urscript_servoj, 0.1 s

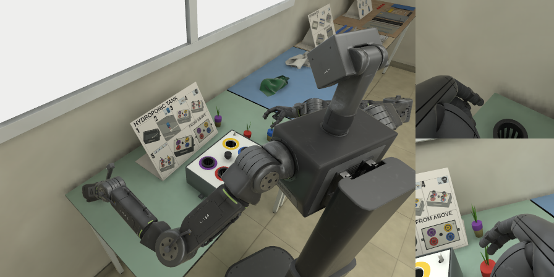R joints 32 72 -56 133 30 -31 103, 444 -139 203, 11 75 -65, 99 -14 0, 54, tips 12 6 105, 20 72 105, 5 72 105, -8 34 56, -18 33 50. L joints -9 48 24 84 31 -45 76, 476 633 121, 63 -16 -76, -24 -97 1, 54, tips 12 6 104, 13 -84 105, 5 -36 62, -8 -34 55, -18 -33 50. Torso joints 829. Base. Camera -264 518 947, 66 -32 -68, -44 -90 0
servoj([0.5633, 1.2570, -0.9804, 2.3164, 0.5222, -0.5473, 1.7923]) # right
rq_move(85) # right
set_thumb([0.012, 0.006, 0.105]) # right
set_index([0.020, 0.072, 0.105]) # right
set_middle([0.005, 0.072, 0.105]) # right
set_ring([-0.008, 0.034, 0.056]) # right
set_little([-0.018, 0.033, 0.050]) # right
servoj([-0.1580, 0.8402, 0.4253, 1.4701, 0.5471, -0.7890, 1.3232]) # left
rq_move(85) # left
set_thumb([0.012, 0.006, 0.104]) # left
set_index([0.013, -0.084, 0.105]) # left
set_middle([0.005, -0.036, 0.062]) # left
set_ring([-0.008, -0.034, 0.055]) # left
set_little([-0.018, -0.033, 0.050]) # left
set_torso([0.829])
set_base([0.000, 0.000, 0.0000])

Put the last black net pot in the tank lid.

servoj([0.5630, 1.2577, -0.9805, 2.3164, 0.5225, -0.5461, 1.7920]) # right
set_thumb([0.013, 0.006, 0.105]) # right
set_index([0.020, 0.072, 0.106]) # right
servoj([-0.0744, 0.8519, 0.3612, 1.3237, 0.5584, -0.7138, 1.2754]) # left
rq_move(84) # left
set_thumb([0.013, 0.007, 0.105]) # left
set_middle([0.005, -0.037, 0.062]) # left
set_little([-0.017, -0.033, 0.050]) # left
set_base([0.000, 0.000, -0.0001])
